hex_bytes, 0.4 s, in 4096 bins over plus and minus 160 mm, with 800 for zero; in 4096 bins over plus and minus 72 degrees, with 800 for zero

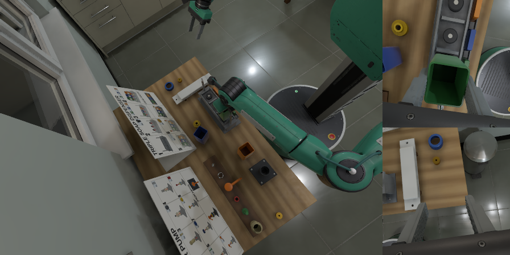R -112 732 721, -41 87 -29, -57 1 82, 55. L 12 785 347, -12 98 17, 84 1 55, 49. Camera 958, -16 94 31, 99 17 0

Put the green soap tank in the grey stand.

80080080080080080080A7D47FD9007F37F6805A4F
